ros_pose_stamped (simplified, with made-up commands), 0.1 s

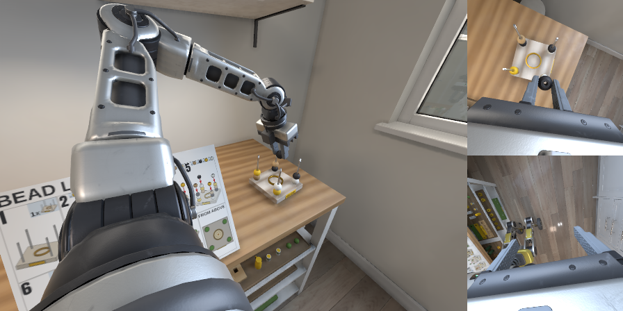R 305 -352 446, 0 0 -100, 0 -100 0, 110. L 443 432 202, 39 8 -92, 18 -98 -1, 27. Base. Head 62 30. Camera 83 80 466, 41 77 -50, 88 -47 0
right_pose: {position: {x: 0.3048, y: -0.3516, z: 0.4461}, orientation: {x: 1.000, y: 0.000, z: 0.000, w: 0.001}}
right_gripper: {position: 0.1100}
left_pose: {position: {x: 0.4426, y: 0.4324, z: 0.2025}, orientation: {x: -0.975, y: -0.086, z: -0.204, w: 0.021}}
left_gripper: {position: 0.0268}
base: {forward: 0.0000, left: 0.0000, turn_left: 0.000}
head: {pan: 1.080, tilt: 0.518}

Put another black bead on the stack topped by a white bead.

right_pose: {position: {x: 0.3050, y: -0.3516, z: 0.4460}, orientation: {x: 1.000, y: 0.000, z: 0.000, w: 0.001}}
left_pose: {position: {x: 0.4463, y: 0.4258, z: 0.1791}, orientation: {x: -0.976, y: -0.070, z: -0.208, w: 0.015}}
left_gripper: {position: 0.0117}
head: {pan: 1.078, tilt: 0.519}
